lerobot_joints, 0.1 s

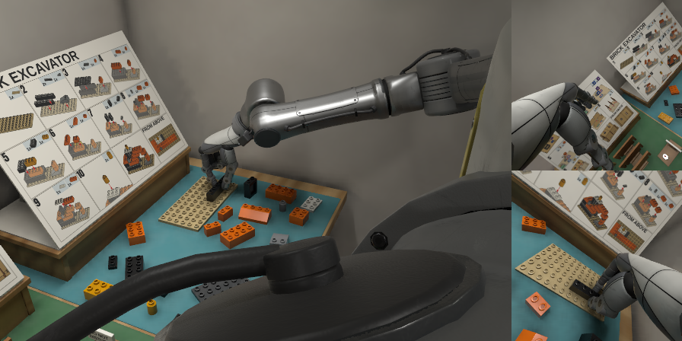R joints 42 56 -58 86 50 -41 31, 726 -363 31, -1 0 -100, 97 25 -1, 2, tips 16 37 134, 18 62 135, 7 48 68, -11 47 60. L joints 58 49 -32 129 53 -110 67, 607 184 370, 0 0 -100, -100 0 0, 104, tips 9 10 133, 25 -112 135, 6 -113 135, -11 -113 131. Torso joints 731. Base. Camera 87 282 581, 55 -67 -50, -77 -63 0
{"right_j1.pos": 42.1, "right_j2.pos": 56.4, "right_j3.pos": -58.1, "right_j4.pos": 85.6, "right_j5.pos": 50.5, "right_j6.pos": -41.3, "right_j7.pos": 30.7, "right_grip.pos": 2, "right_thumb_x.pos": 16.3, "right_thumb_y.pos": 37.0, "right_thumb_z.pos": 133.8, "right_index_x.pos": 17.5, "right_index_y.pos": 61.8, "right_index_z.pos": 135.4, "right_middle_x.pos": 7.3, "right_middle_y.pos": 48.5, "right_middle_z.pos": 67.5, "right_ring_x.pos": -11.5, "right_ring_y.pos": 47.0, "right_ring_z.pos": 60.1, "left_j1.pos": 58.5, "left_j2.pos": 48.8, "left_j3.pos": -32.5, "left_j4.pos": 128.6, "left_j5.pos": 53.1, "left_j6.pos": -110.1, "left_j7.pos": 67.5, "left_grip.pos": 100, "left_thumb_x.pos": 8.8, "left_thumb_y.pos": 9.9, "left_thumb_z.pos": 133.1, "left_index_x.pos": 24.9, "left_index_y.pos": -112.5, "left_index_z.pos": 134.8, "left_middle_x.pos": 6.5, "left_middle_y.pos": -112.6, "left_middle_z.pos": 135.3, "left_ring_x.pos": -11.4, "left_ring_y.pos": -113.3, "left_ring_z.pos": 131.3, "t1.pos": 731.5, "forward.pos": 0.0, "left.pos": 0.0, "turn_left.pos": 0.0}

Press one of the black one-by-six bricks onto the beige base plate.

{"right_j1.pos": 42.2, "right_j2.pos": 55.7, "right_j3.pos": -58.3, "right_j4.pos": 84.3, "right_j5.pos": 50.8, "right_j6.pos": -40.8, "right_j7.pos": 30.0, "right_grip.pos": 0, "right_thumb_x.pos": 20.1, "right_thumb_y.pos": 72.6, "right_thumb_z.pos": 116.6, "right_index_x.pos": 24.4, "right_index_y.pos": 26.3, "right_index_z.pos": 115.9, "right_middle_x.pos": 7.2, "right_middle_y.pos": 48.5, "right_middle_z.pos": 67.4, "right_ring_x.pos": -11.5, "right_ring_y.pos": 47.1, "right_ring_z.pos": 60.0, "left_j1.pos": 58.5, "left_j2.pos": 48.7, "left_j3.pos": -32.5, "left_j4.pos": 128.4, "left_j5.pos": 53.1, "left_j6.pos": -110.0, "left_j7.pos": 67.4, "left_grip.pos": 100, "left_thumb_x.pos": 8.8, "left_thumb_y.pos": 9.9, "left_thumb_z.pos": 133.1, "left_index_x.pos": 24.9, "left_index_y.pos": -112.5, "left_index_z.pos": 134.9, "left_middle_x.pos": 6.4, "left_middle_y.pos": -112.6, "left_middle_z.pos": 135.3, "left_ring_x.pos": -11.4, "left_ring_y.pos": -113.3, "left_ring_z.pos": 131.3, "t1.pos": 731.4, "forward.pos": 0.0, "left.pos": 0.0, "turn_left.pos": 0.0}
